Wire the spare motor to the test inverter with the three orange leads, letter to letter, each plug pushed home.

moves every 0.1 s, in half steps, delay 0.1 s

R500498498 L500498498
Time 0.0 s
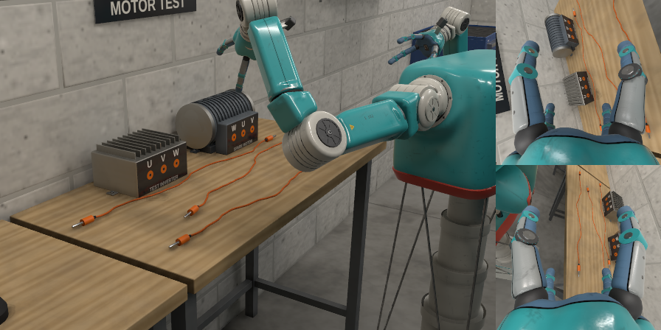C519 R617577683430551450448513585126t500427623i572500623m500572623r428500623e679608743 L501560594494563577594530483126t500573623i573500623m500427623r427500623e532585520

B500500502
B500500507
B500500515
B500500524
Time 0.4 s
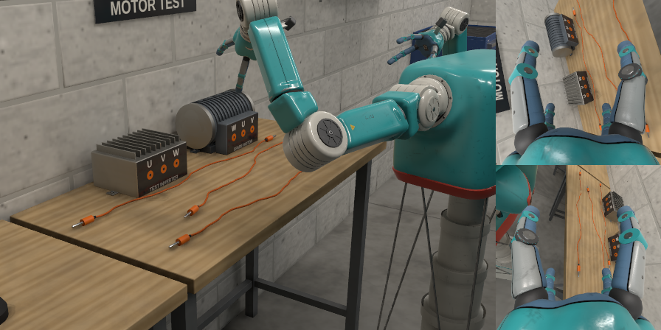C519 R615577683431551448447513584126t500427623i572500623m500572623r428500623e677608744 L501561592493563577594529484126t500573623i573500623m500427623r427500623e533585518

B500501531
B500502536
L500498500 B500502543
B500503550
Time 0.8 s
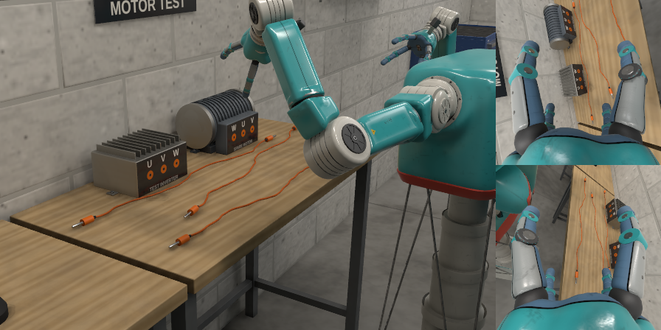C519 R611577680435551443440513579126t500427623i572500623m500572623r428500623e668608746 L505561579487563576595529492126t500573623i573500623m500427623r427500623e541585511

B500504555
L500498498 B500506560
R498498500 B500507565
B500509569
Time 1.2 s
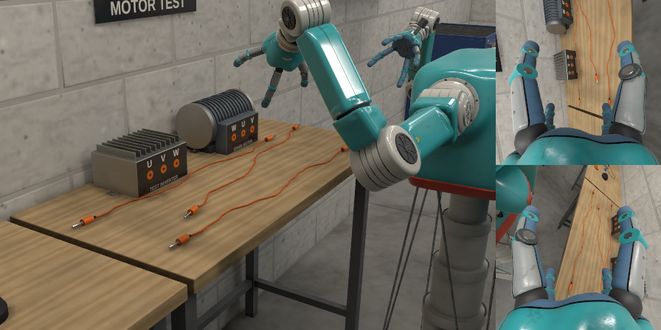C519 R601577675446550433427513568126t500427623i572500623m500572623r428500623e648608749 L514560557474563573595529508126t500573623i573500623m500427623r427500623e560585496

B500510573
B500512576
B500514577
B500516579
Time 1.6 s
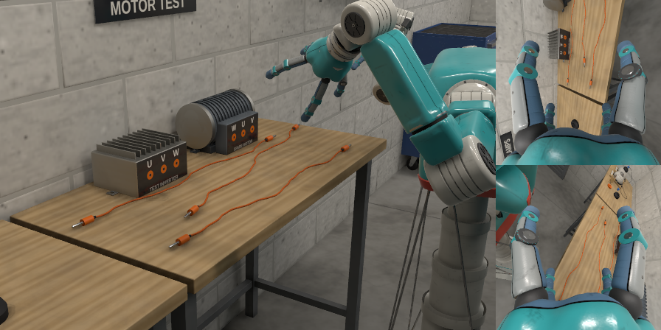C519 R588577664464551421413513547126t500427623i572500623m500572623r428500623e612608747 L533561528457563564590529532126t500573623i573500623m500427623r427500623e596585480

R500498500 B501518581
L500498498 B502520582
L500498498 B502522582
B503524579
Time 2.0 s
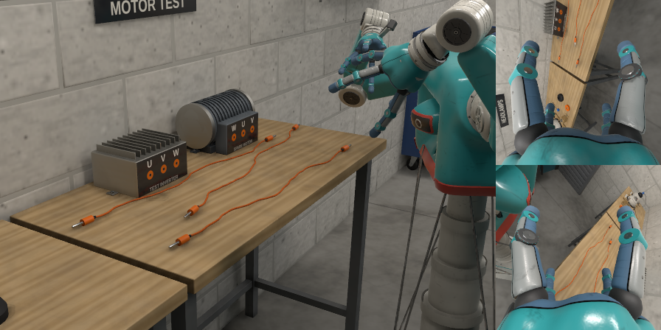C519 R580577651482551415405513527126t500427623i572500623m500572623r428500623e589608740 L556560507444563553581529551126t500573623i573500623m500427623r427500623e623585474

B504526580
B505528577
B505530566
B505531558
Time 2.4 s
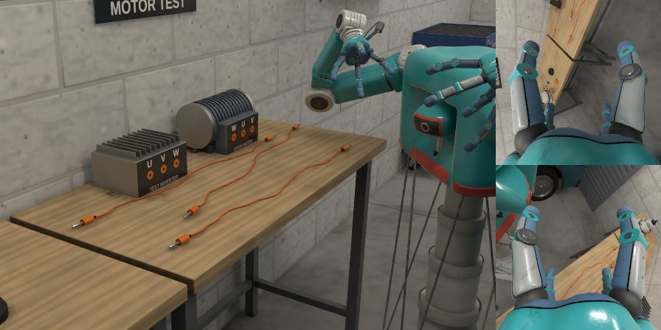C519 R573577635505551414401513501126t500427623i572500623m500572623r428500623e558608722 L587561489432563537565529570126t500573623i573500623m500427623r427500623e661585475

B504533556
B503535553
B502536549
B502538546
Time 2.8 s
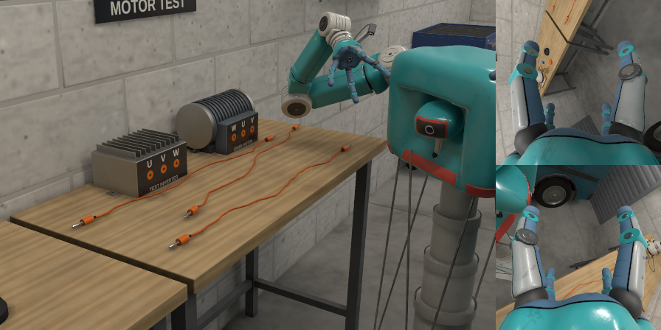C519 R569577621522551417402513482126t500427623i572500623m500572623r428500623e537608703 L612560482426563522550529582126t500573623i573500623m500427623r427500623e688585483

L498498500 B502540541
B501541534
B500542523
B500543523
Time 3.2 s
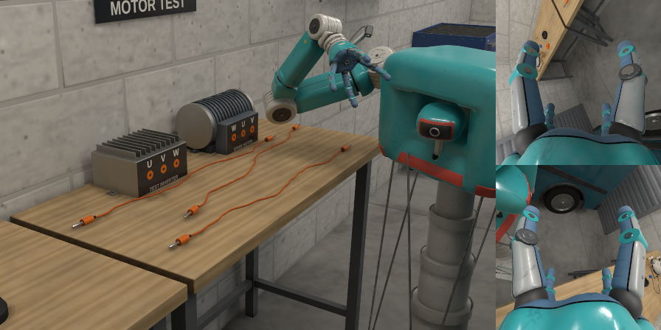C519 R568577611534551421406513468126t500427623i572500623m500572623r428500623e523608686 L629561479423563512538529588126t500573623i573500623m500427623r427500623e707585492

B499544522
L500500498 B499545509
B498546506
hold
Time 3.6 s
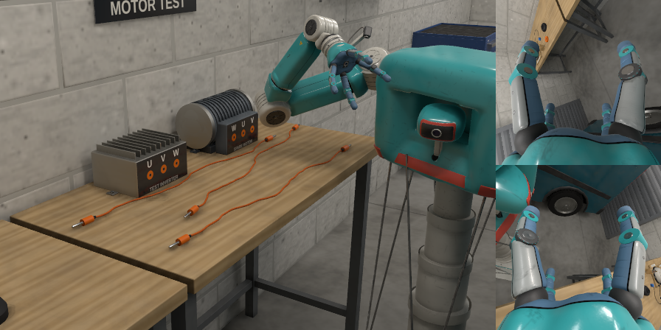C519 R567577606539551423408513462126t500427623i572500623m500572623r428500623e518608678 L638561478423563507532529590126t500573623i573500623m500427623r427500623e715585497

R505496503 L504496501 B499546497
B501546489
B502546473
L498498501 B504546456
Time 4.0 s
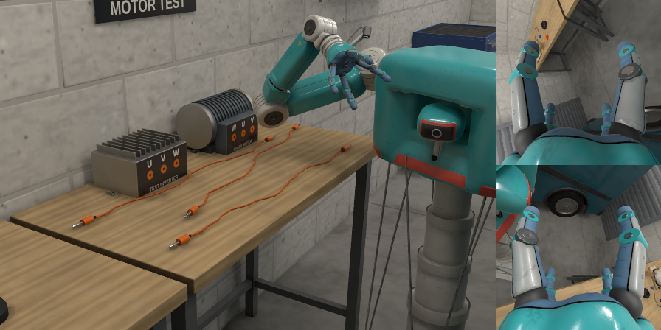C519 R567577605540551423409513461126t500427623i572500623m500572623r428500623e516608675 L639560478423563506531529590126t500573623i573500623m500427623r427500623e716585498

L499498504 B506545446
B507544433
R498498501 B508543422
L498498500 B510541413
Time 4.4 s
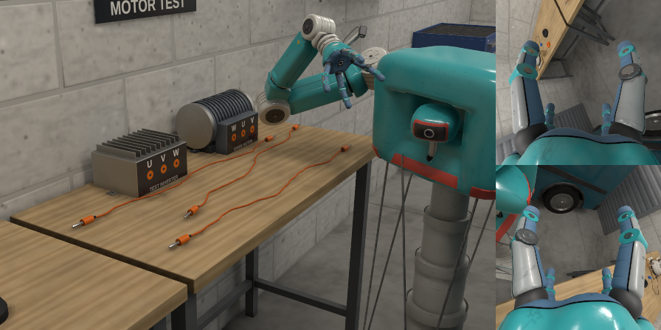C519 R563577609532551420406513470126t500427623i572500623m500572623r428500623e518608682 L622561476424563513539529587126t500573623i573500623m500427623r427500623e704585490

B512539407
L498498501 B513537401
L498498501 B514535396
B515533393
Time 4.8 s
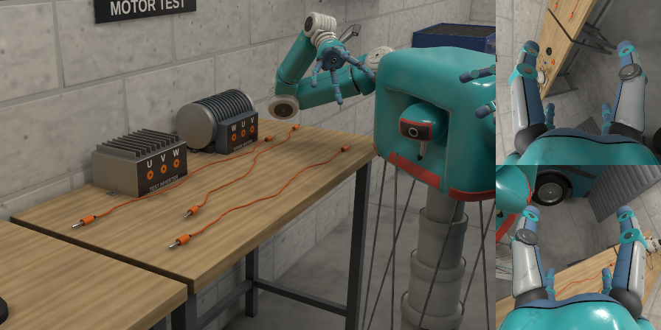C519 R558577620517551415402513488126t500427623i572500623m500572623r428500623e527608699 L591561478427563527555529578126t500573623i573500623m500427623r427500623e676585476

B517530391
R498498501 L498498501500502500500 B518528389
B519526386
B519523385
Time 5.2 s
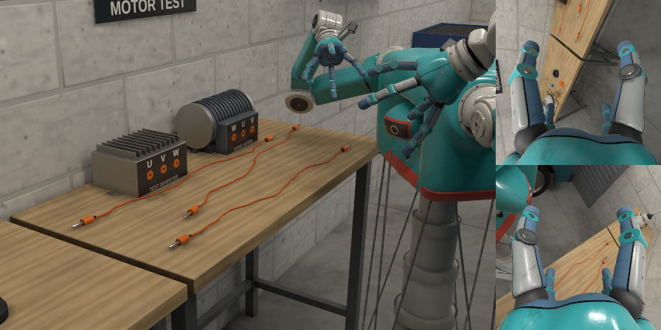C519 R554577634497551414401513511126t500427623i572500623m500572623r428500623e542608718 L553561488436563544572529563126t500573623i573500623m500427623r427500623e636585467

B520520387
B521517388
R500498502 B520515390
B520513393
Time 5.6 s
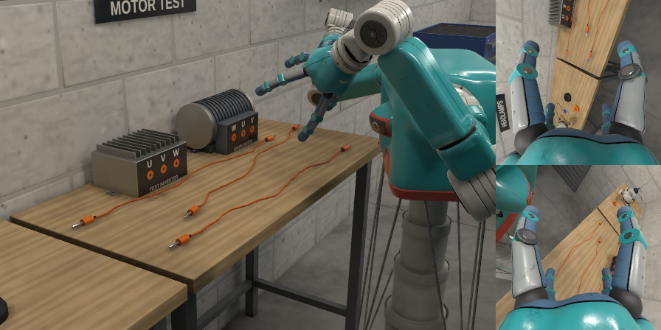C519 R553577649476551417407513535126t500427623i572500623m500572623r428500623e563608733 L517561507449563558585529544126t500573623i573500623m500427623r427500623e593585467

R502498500 L502496500 B520510400
L502496500 B520508408
B519506415
B518505424
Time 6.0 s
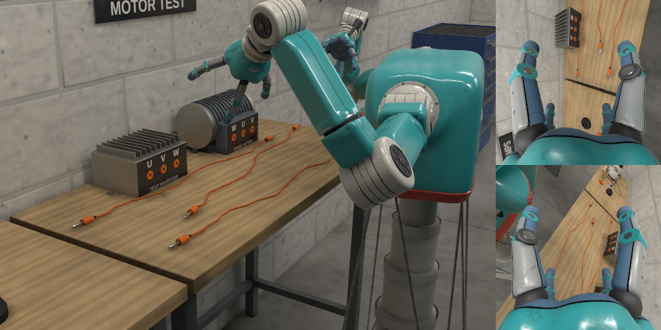C519 R557577663458551425417513555126t500427623i572500623m500572623r428500623e585608742 L489560533463563568593529523126t500573623i573500623m500427623r427500623e552585477

B516503434
L502498499 B514502444
L502498499500498500500 B512500454
B510499465
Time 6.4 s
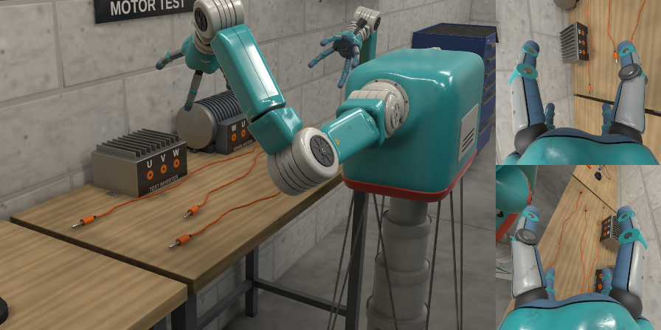C519 R560577673445550433428513568126t500427623i572500623m500572623r428500623e605608747 L471560557475563573595529507126t500573623i573500623m500427623r427500623e519585493

R500498498 L500498498 B507498475
B504497485
L504498493
L506496493
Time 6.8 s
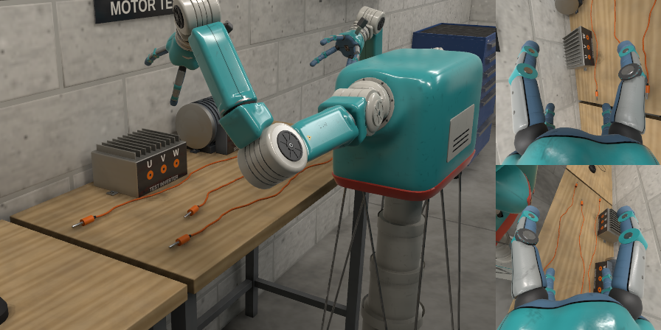C519 R560577675442550436432513572126t500427623i572500623m500572623r428500623e609608747 L466561564479563574596529502126t500573623i573500623m500427623r427500623e511585497

hold
hold
Lt500497500i497500500m500503500r503500500 B500500500
Lt500494501i492500502m500508502r508500502
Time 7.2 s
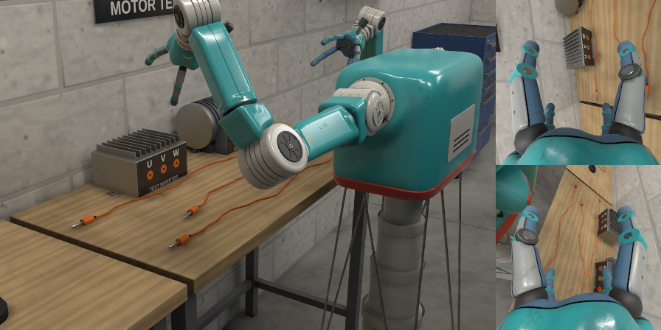C519 R561577675442551436432513572126t500427623i572500623m500572623r428500623e609608747 L466561563479563574596529503126t500573623i573500623m500427623r427500623e511585497

Lt500474506i479500505m500521505r521500505
Lt500473505i479500504m500521504r521500504
Lt500477503i479500503m500521503r521500503
Lt500487500i481500501m500517501r521500501
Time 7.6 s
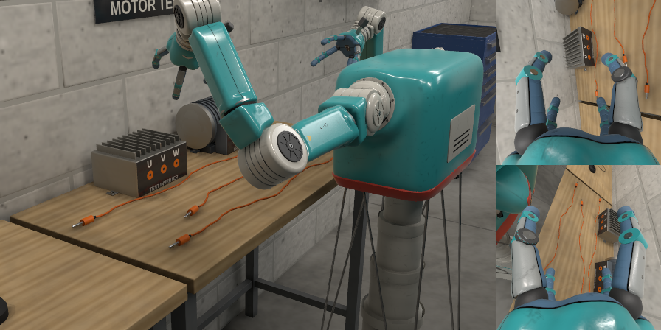C519 R561577675442551436432513572126t500427623i572500623m500572623r428500623e609608747 L466560563479563574596529503088t500548628i553500627m500447627r447500627e511585497

Lt500491498i485500499m500513499r521500499
Lt500492497i488500498m500510498r521500497
Lt500490496i492500498m500507498r520500496
Lt500492496i493500497m500507497r520500494
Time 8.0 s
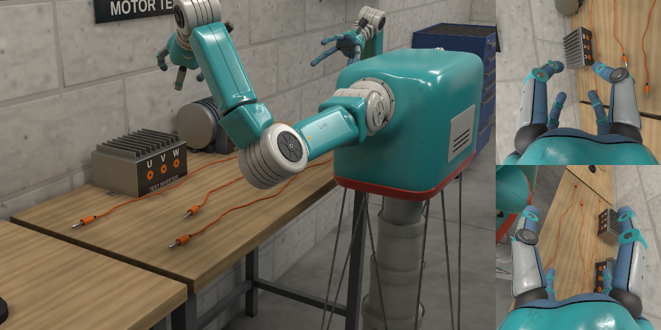C519 R561577675442551436432513572126t500427623i572500623m500572623r428500623e609608747 L466560563479563574596529503059t500535626i536500627m500462627r470500626e511585497

Li493500497m500507497r519500493
Lr518500492
Lr517500490
Lr516500488
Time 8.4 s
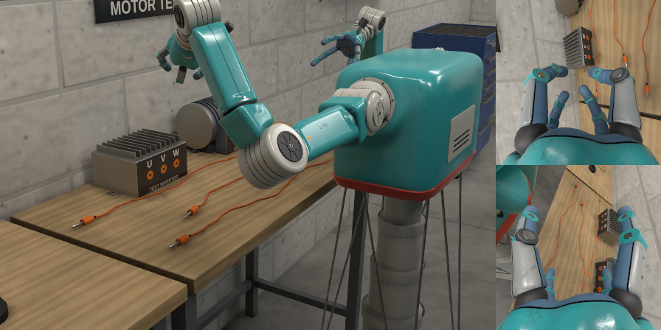C519 R561577675442551436432513572126t500427623i572500623m500572623r428500623e609608747 L466560563479563574596529503045t500528623i529500624m500469623r495500617e511585497

L502496499r515500488
Lr514500487
Lr512500486
Lr510500487
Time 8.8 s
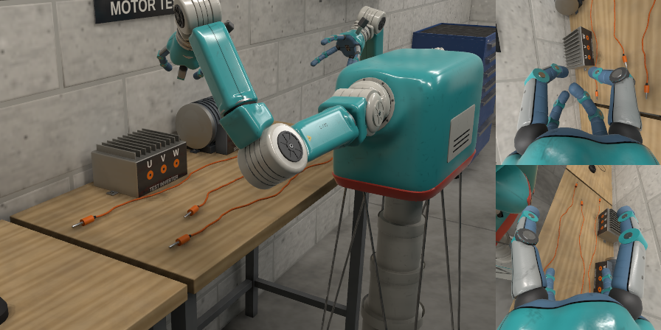C519 R561577675442551436432513572126t500427623i572500623m500572623r428500623e609608747 L467560563479563574596529502045t500528623i528500623m500470623r510500604e511585497

Lr506500489
Lr504500491
Lt500488500i491500501r502500492
Li485500496r501500493
